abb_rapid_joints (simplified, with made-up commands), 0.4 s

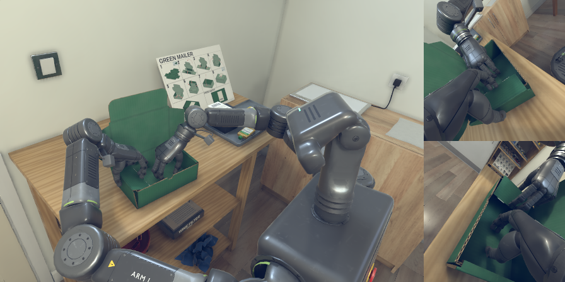R joints 101 31 -89 83 109 -59 -34, 558 -45 878, 4 1 -100, 16 99 2, 40, tips 15 20 124, 24 75 125, 6 75 125, -10 41 67, -21 39 60. L joints 93 23 -62 60 106 -90 -61, 588 85 921, 1 -3 -100, 15 99 -3, 56, tips 15 -9 124, 24 -78 125, 6 -81 124, -10 -41 63, -21 -40 57. Torso joints 181. Base. Camera 10 451 1531, 50 -66 -56, -75 -65 9
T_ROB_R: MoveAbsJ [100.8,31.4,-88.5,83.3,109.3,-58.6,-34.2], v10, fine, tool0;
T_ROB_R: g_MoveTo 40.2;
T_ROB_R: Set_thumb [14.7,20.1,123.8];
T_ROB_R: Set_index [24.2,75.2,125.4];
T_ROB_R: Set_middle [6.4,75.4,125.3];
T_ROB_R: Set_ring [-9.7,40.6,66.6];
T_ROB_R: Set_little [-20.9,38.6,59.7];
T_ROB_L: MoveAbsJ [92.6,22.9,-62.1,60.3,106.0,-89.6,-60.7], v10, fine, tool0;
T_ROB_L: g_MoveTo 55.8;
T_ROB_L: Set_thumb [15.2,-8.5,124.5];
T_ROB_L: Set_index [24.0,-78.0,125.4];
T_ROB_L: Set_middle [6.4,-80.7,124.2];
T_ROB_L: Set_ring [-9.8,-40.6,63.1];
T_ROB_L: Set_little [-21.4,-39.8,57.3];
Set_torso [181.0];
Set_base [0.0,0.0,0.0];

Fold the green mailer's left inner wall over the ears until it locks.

T_ROB_R: MoveAbsJ [100.0,31.6,-88.6,83.4,109.3,-57.9,-34.6], v20, fine, tool0;
T_ROB_R: g_MoveTo 45.5;
T_ROB_R: Set_thumb [16.6,15.3,124.8];
T_ROB_R: Set_index [24.3,75.3,125.3];
T_ROB_R: Set_middle [6.5,75.9,125.3];
T_ROB_R: Set_ring [-9.8,40.6,66.4];
T_ROB_R: Set_little [-20.7,38.6,59.8];
T_ROB_L: MoveAbsJ [92.1,23.4,-62.9,60.1,105.0,-90.0,-61.1], v30, fine, tool0;
T_ROB_L: g_MoveTo 41.2;
T_ROB_L: Set_thumb [15.0,-9.5,124.4];
T_ROB_L: Set_index [22.9,-72.4,124.2];
T_ROB_L: Set_middle [6.1,-73.1,124.2];
T_ROB_L: Set_ring [-9.9,-40.6,63.8];
T_ROB_L: Set_little [-21.1,-39.9,57.3];
Set_torso [179.9];
Set_base [0.0,0.1,0.0];
